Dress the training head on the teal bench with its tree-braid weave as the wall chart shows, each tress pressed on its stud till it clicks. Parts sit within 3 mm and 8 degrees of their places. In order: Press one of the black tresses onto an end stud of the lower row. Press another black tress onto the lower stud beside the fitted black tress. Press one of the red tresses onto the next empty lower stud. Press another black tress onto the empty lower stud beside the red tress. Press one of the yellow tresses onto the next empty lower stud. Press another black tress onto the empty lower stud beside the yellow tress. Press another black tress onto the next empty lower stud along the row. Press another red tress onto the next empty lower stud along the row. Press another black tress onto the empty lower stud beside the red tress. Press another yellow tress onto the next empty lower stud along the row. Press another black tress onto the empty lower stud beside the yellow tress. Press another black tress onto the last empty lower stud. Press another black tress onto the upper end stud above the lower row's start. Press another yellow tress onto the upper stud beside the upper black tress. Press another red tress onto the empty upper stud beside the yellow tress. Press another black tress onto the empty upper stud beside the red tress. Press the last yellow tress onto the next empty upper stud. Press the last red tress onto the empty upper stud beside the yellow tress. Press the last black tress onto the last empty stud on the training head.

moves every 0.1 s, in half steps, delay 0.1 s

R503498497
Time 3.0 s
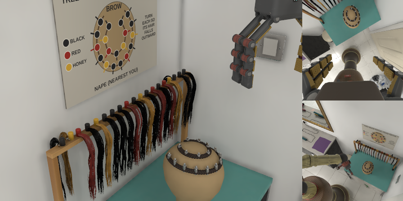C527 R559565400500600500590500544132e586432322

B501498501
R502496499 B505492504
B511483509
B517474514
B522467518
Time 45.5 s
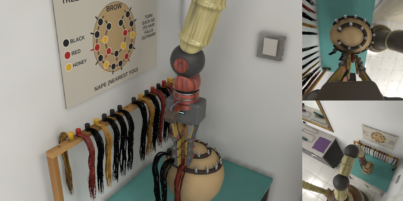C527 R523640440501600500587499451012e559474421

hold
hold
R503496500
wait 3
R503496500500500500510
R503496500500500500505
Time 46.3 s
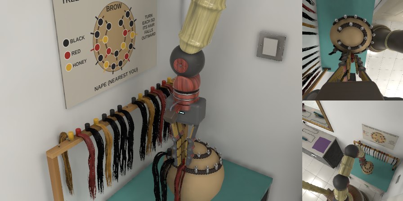C527 R523640440501600500587499451012e559475421

hold
hold
R504496499
R504488499501500502500
R502478499
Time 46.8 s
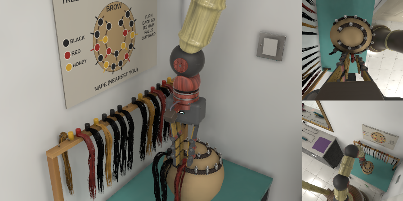C527 R523639440501600500587499451018e559474421

R500464500
R496452501501494502503
R481442503501482502500
R460436506500466500500
R430444508499450498500
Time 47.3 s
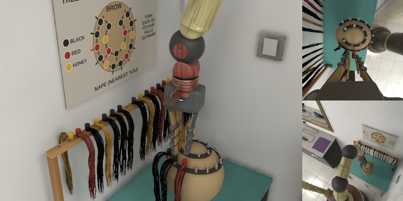C527 R520629440499600501591501458017e563468418

R407454512499438498500
R394462513500426500500
R390460514500418500500
R391458516498414501500
R391458516498414501500
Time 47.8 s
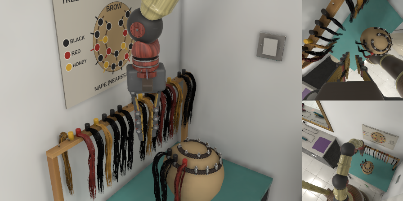C527 R495618443501600501598499518020e558468415

R393460517498418501500
R394464516501426502500
R404474515501438502500
R417486512501452502500
R437498510500470503500
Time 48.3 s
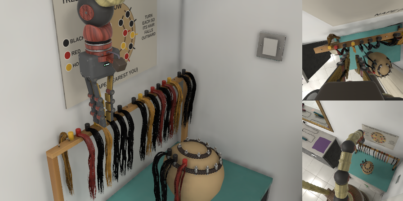C527 R468611447501600500568499573020e548477415

R456502507500484503500
R479502503500492503500
R490498501
hold
hold
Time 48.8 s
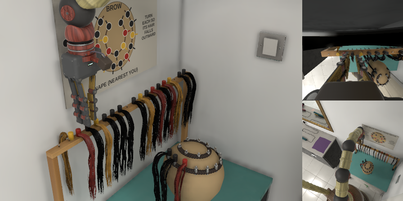C527 R459611448500600500559500581020e542484416

hold
hold
hold
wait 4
R504500499
R504504499
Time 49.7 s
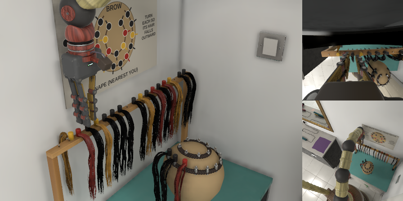C527 R459611448499600500559500581020e542484416

R504510499
R503510500
R503510500
R503508500500500500500
hold
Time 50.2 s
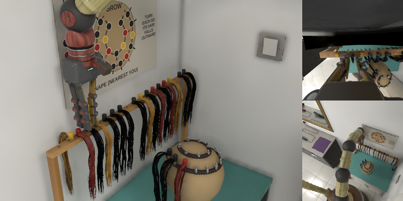C527 R459615448500600500559500581020e541486417

R504500499
hold
R504496499500500500480
hold
hold
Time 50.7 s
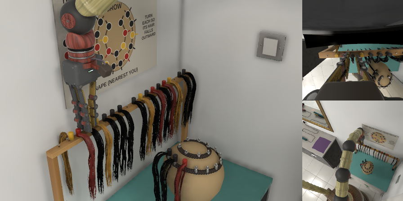C527 R459615448500600500559500581020e541487417

hold
hold
hold
hold
hold
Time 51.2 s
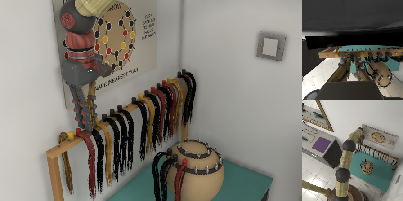C527 R459615448500600500559500581012e541487417

hold
hold
hold
hold
R504490499
R506482500
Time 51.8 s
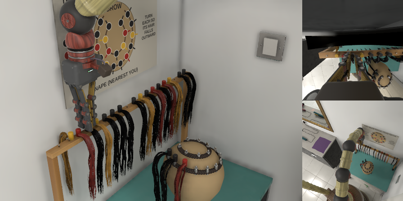C527 R459615448500600500559500581012e541487417

R510472496
R518466490
R540472473500502500500
R565484462500506500500
R593504461500520500500
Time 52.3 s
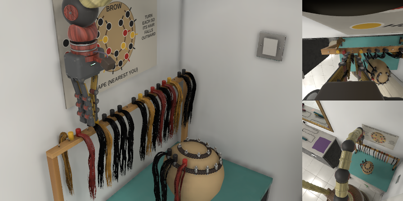C527 R462610446500600500560500580012e544480415

R610520470499536498500
R623532480499548498500
R629536483499552498500
R632538480499554498500
R632536477499554498500
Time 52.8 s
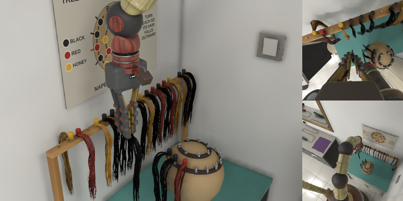C527 R489616438499600500581500558012e555469412

R631526476500552500500
R626518474502550499500
R618520476500548497500
R602530482499542498500
R572542500499530498500
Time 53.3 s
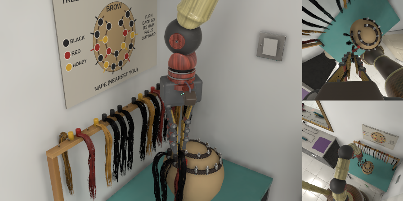C527 R521624433499600501599501516012e566462412

R544546517499520498500
R521542524500512500500
R510534520
R505522512
R504510505
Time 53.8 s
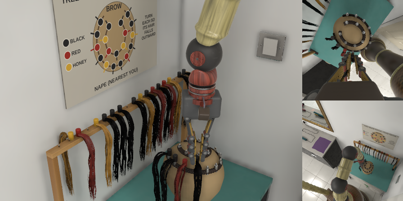C527 R531635436500600500600500499012e565469418

R504502502
R504500502500502500500
R503502500
R503502500
R503504500
